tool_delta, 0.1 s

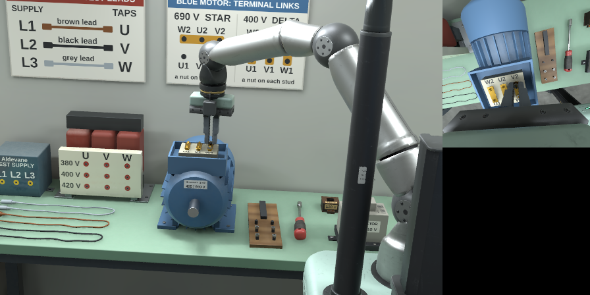R -8 555 1626, 0 100 0, 99 0 -17, 9. Camera 800, 1 34 94, 100 -4 0

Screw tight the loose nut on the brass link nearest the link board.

R501501500499499557491
